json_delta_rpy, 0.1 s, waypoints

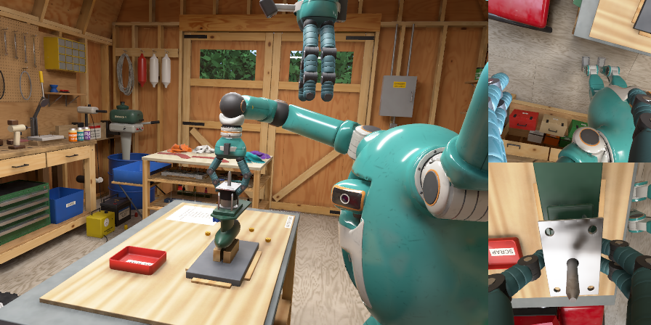R 453 -123 238, 1 1 -100, -98 19 -1, 45, tips 0 -30 145, 12 32 147, -12 33 146. L 305 316 505, 0 0 -100, 0 -100 0, 126, tips 0 75 145, 12 -74 147, -12 -74 147. Base. Camera 384 862 485, 3 -98 -17, -100 -4 5

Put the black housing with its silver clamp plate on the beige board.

{"right": {"position": {"x": 0.1, "y": 0.3, "z": 18.9}, "rotation": {"roll": -0.5, "pitch": 0.1, "yaw": -0.4}, "grip": 0.25, "thumb": {"thumb_x": 0.0, "thumb_y": 41.2, "thumb_z": -19.9}, "index": {"index_x": 0.0, "index_y": -34.7, "index_z": -12.3}, "middle": {"middle_x": 0.0, "middle_y": -35.0, "middle_z": -12.1}}, "left": {"position": {"x": -0.5, "y": 0.2, "z": -0.1}, "rotation": {"roll": 0.0, "pitch": 0.2, "yaw": -0.1}}, "base": {"forward": 0.1, "left": -0.1, "turn_left": 0.0}}
